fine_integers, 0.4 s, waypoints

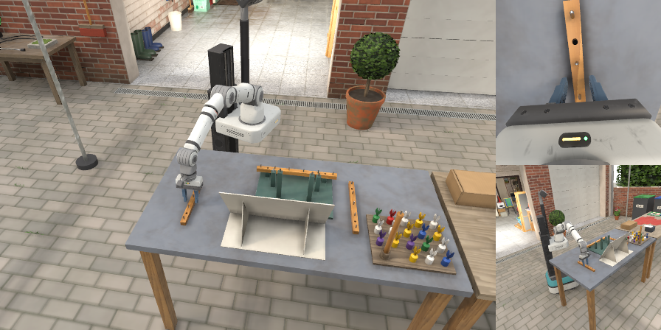R 166 -738 36, 4 -11 -99, -93 -36 1, 41. Base. Camera 974 -1566 1126, -41 67 -62, 86 51 -1
16612,-73820,3628,25273,-17373,1446,4143,0,0,0

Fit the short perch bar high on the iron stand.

16594,-73778,1714,25333,-17433,1493,4143,-39,0,-6
